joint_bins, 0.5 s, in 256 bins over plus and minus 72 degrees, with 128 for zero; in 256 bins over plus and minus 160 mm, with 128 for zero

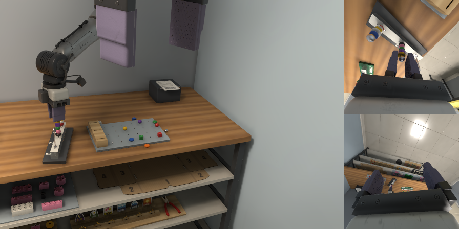R joints 76 21 -70 72 -107 99 -133, 632 -125 528, 0 0 -100, 0 -100 0, 94. L joints -21 39 -71 110 -9 -68 -22, -9 158 116, 0 0 -100, 98 -19 0, 21. Torso joints 655. Base. Camera 855 -385 610, -54 73 -43, 78 62 8

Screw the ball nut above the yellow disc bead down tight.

128 128 128 128 128 128 128 255 103 116 162 128 124 133 200 56 128 128 128 128
